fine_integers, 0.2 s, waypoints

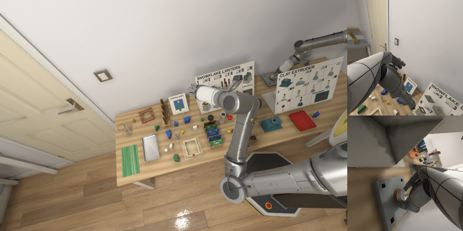R 503 -489 827, 42 5 -91, -2 100 4, 18, tips 15 27 134, 17 74 135, 7 48 68, -11 46 60. L 607 223 1258, 45 -52 -72, -82 -55 -11, 104, tips 9 10 133, 25 -112 135, 6 -113 135, -11 -113 131. Base. Camera 297 596 1853, 46 -25 -86, -68 -72 -15
50265,-48934,82742,-211,27118,634,1812,1465,2654,13373,1681,7360,13513,658,4812,6822,-1147,4641,6033,60723,22310,125839,23548,-13249,10190,10370,877,988,13310,2489,-11246,13484,650,-11255,13531,-1135,-11322,13129,0,0,0

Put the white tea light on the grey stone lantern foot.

50273,-48853,82090,-327,27110,605,343,1558,4309,12972,1872,5767,13100,657,4763,6868,-1141,4579,6042,60761,22312,125852,23451,-13292,10231,10370,878,986,13311,2493,-11248,13484,651,-11251,13532,-1136,-11322,13129,-7,-45,0
